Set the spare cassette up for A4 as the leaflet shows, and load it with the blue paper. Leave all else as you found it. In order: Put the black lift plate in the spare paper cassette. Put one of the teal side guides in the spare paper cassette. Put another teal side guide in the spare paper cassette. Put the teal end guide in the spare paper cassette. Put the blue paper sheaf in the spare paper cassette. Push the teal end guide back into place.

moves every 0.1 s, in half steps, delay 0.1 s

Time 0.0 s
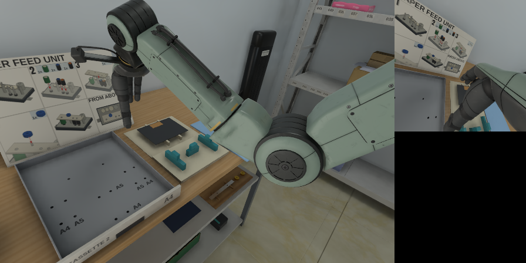C533 R460580381500600500470500595115t519487648i527625649m505626650r484626645e545558320

hold
R500498500
Re499506501
Re494512503
Re493516504
Re490518504
Re489522506
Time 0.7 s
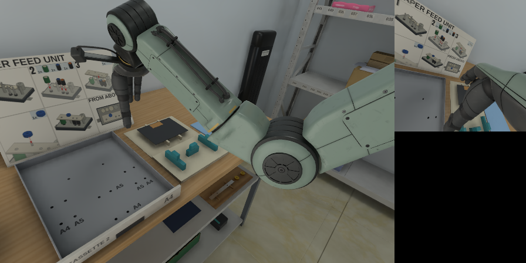C533 R460580381500600500470500595115t519487648i527625649m505626650r484626645e544561321

Re487526507
Re484526507
Re484526507
Re484526507
Re484526507
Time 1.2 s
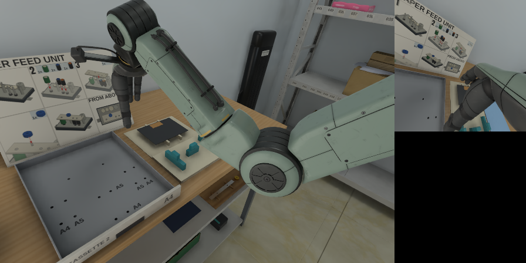C533 R461580381500600500470500595115t519487648i527625649m505626650r484626645e541567322

Re484524507
Re487520507
Re489516506
Re490514504
R500502500
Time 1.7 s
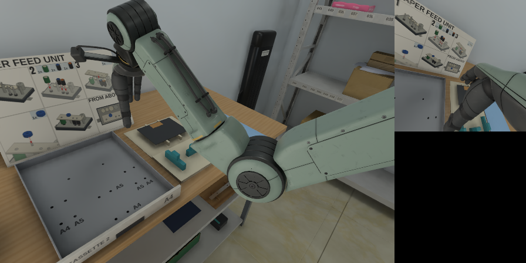C533 R460580382500600500470500595115t519487648i527625649m505626650r484626645e537574324

Re496506501
hold
hold
hold
hold
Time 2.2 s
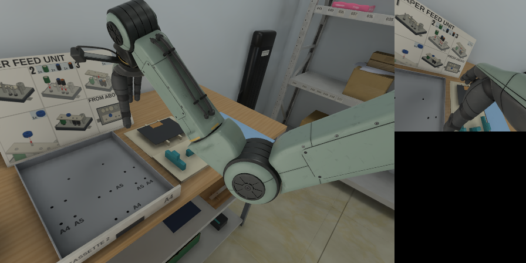C533 R460580382500600500470500595115t519487648i527625649m505626650r484626645e536575325

Ri500501500
Rt500494498i500508497m500503498r500501499
Rt498484492i500516492m500512493r500508496
Rt499476486i500525483m500518488r500518489
Rt501476481i500522481m500525481r500527481
Rt504484486i500515485m500516486r500518485
Rt502492491i500508490m500509491
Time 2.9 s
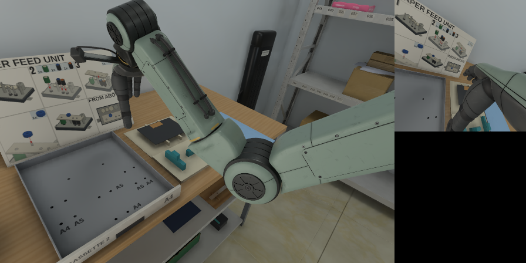C533 R460580382500600500470500595115t519464635i527647636m505644638r484644635e536575325

Rt499497496m500505495r500505494
Ri500501498
R503502503500498500500t499503502i500496504m500498503r500497503
R507506513499494501500t500507505i500493507m500493507r500491508
R516514527497488503500t500509510i500490510m500489510r500488511
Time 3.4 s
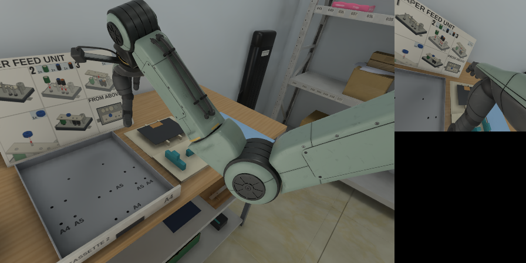C533 R461581382500600500469500595115t519456626i527654627m505655628r484655624e536575325

R526526548496480507500t500511510i500489510m500489510r500489510
R534536565494472509500t500512509m500493506r500496504
R539542575493466510500i500494504m500495504r500496503
R540544576494466511500t500502502i500498501m500499500
R541544578494466511500t500491494i500499500m500499500r500499501
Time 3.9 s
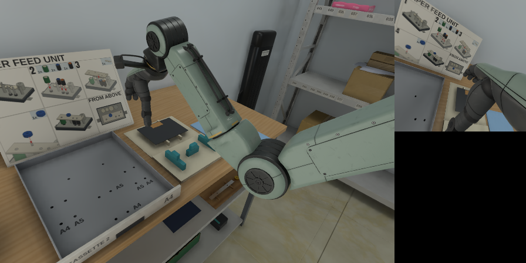C533 R467588395495600495449502586115t520472639i527641639m505641640r484642636e547579333

R540544579494466511500t500494496i500498501m500498501r500499501
R540548579493466510500t500500499
R540554576493466510500
R536562569494470511500t500504502
R527564555496478510500
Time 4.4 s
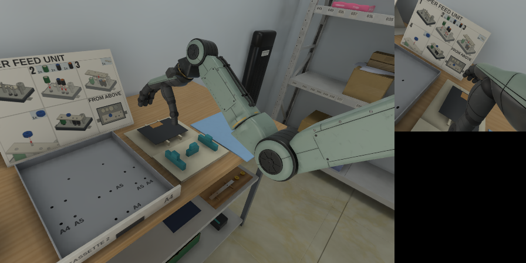C533 R478602416490598486423502564115t520470637i527638641m505639641r484640638e559578346

R516552530497488506500t500503502i500498501m500498501
R506532511i500500501m500500501
R500516500t500503501i500501500
R501504499503500500500t500501501m500501500
R500500500
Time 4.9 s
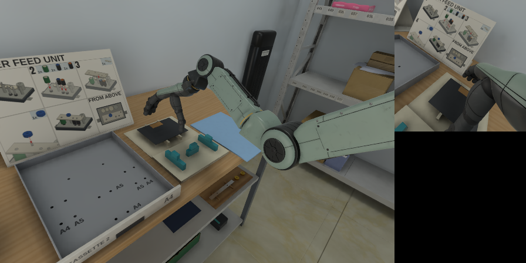C533 R481613424487597481417500555115t519474640i527638641m505639642r484640638e563577351

Rt500499500
hold
R500500500
R501510501
R500524503
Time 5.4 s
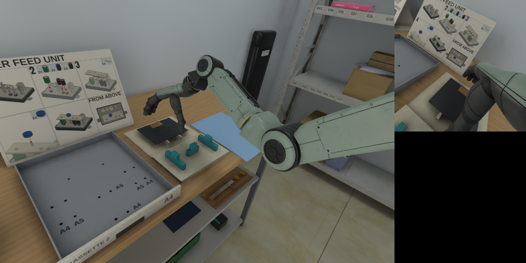C533 R481613424487598483417499555115t520474640i527639641m505639642r484640638e563577351

R501536504
R501542504
R501538504
R501528501
R500514500
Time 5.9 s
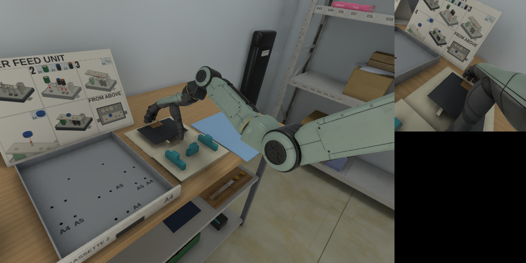C533 R482623425488598482417499555115t520474640i527639641m505639642r484640638e563578351

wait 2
Rt496500500m500498502r499498502
Rt495506503
Rt496509504
Rt496506503m500498502r500498502
R500502500t497507503
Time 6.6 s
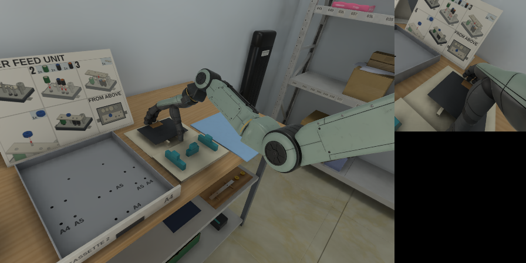C533 R482624425487598482417499555115t515478642i527639641m505637644r483638640e563578350

Rt497509503m500498502
Rt496510503r500498502
Rt496510503m500498502r500498502
Rt497510502r500497502
Rt499509502r500495502
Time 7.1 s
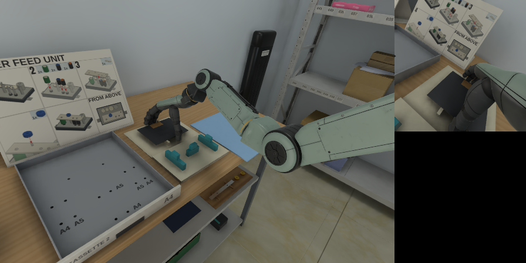C533 R482625425487598482417499555115t509491647i527639641m505635646r483635642e563578350

Rt501510502m500498501
Rt501509502
R500498500t501508502m500498502r501498501
R500488500r501496501
R499476499r501495501
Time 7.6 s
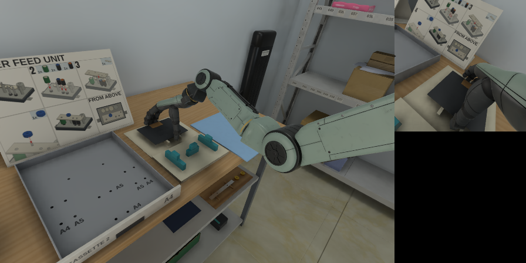C533 R482624425487598482417499555115t509499649i527639641m505636647r483632644e563578350

R494460494m501495501
R487446485
R467448465
R449460446
R437476432
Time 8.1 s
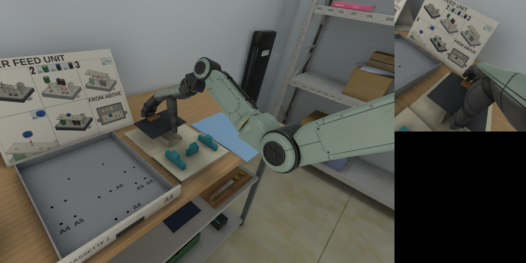C533 R476612419487598483417499555115t510498649i527639641m505635648r484631644e560578348

R432490427
R429498424
R429498424499500501500
R430498425
R430500425
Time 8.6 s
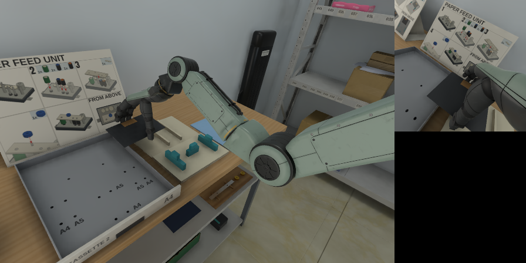C533 R459610401487598482417499556115t510498649i527639641m506635648r484631644e553579340

R429500424
R429498424
R430502425
R432506427
R442512437499500501500
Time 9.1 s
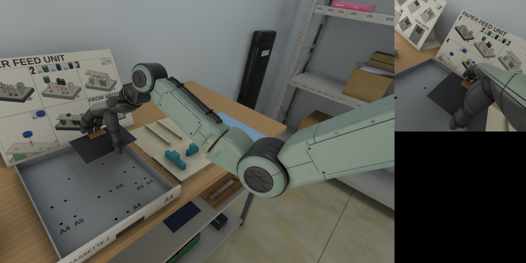C533 R440611380487598482417499556115t510498649i527639641m506635648r484631644e544578331

R453518451
R473522470
R490518487
R499510496
R500504500
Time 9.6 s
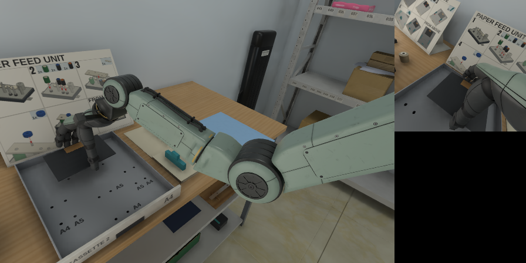C533 R429615368487597481417500556115t510498649i527639641m506635648r484631644e539576327

hold
hold
R503504503497500503500
R503510506496500504500
R501520504496502504500
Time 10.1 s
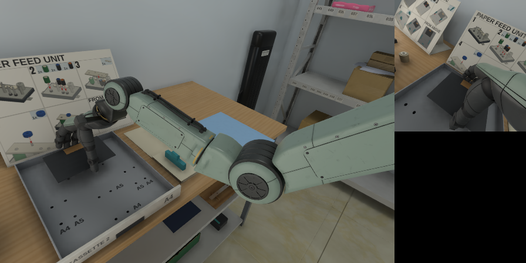C533 R429616368486597481417499556115t510498649i527639641m506635648r484631644e540577327

R500524503496502504500
R501524501
R500518503501500501500
R501512501
hold
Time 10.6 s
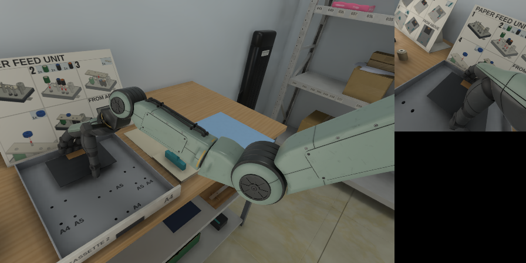C533 R429623369483596478417498556115t510498649i527639641m506635648r484631644e541578327

hold
R500498500
Rt498496499m500503500r499505498
Rt498494498m500504499
Rt498493498m500505499r499505498
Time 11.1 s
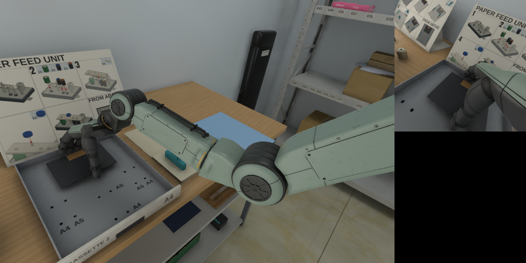C533 R429623369483596479417498556115t509496649i527639641m506637648r483633643e541578327

R500500500m500502499r500503499
Rt500497499m500499500r500501500
Rt501499500
Rt501499500m500499501
Rt501500500
Rt500499500r500501500
hold
Rt500499500
hold
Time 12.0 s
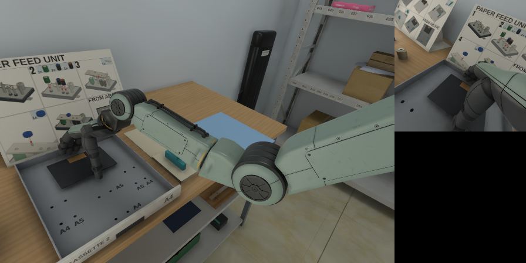C533 R429623369483596479417498556115t509489647i527639641m506638648r483637642e541578327

hold
R499496499503500503500
R496492496507500507500
R493490490513500513500
R490488490516500515500t500499500
R487490496511500511500
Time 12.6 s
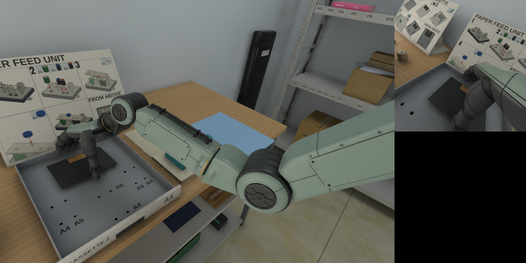C533 R427621368476596485418488556115t509489647i527639641m506638648r483637642e543580325

R487494504
R486498511500500503500
R486500514
R487500513t500502501
R487500510
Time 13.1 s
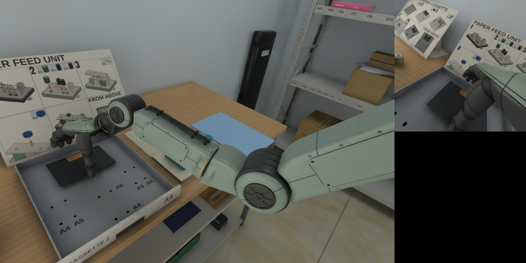C533 R423620370473596489418483555115t509488646i527639641m506638648r483637642e543580324

R490500507
R496500504t500499500
Rt500499500
hold
hold
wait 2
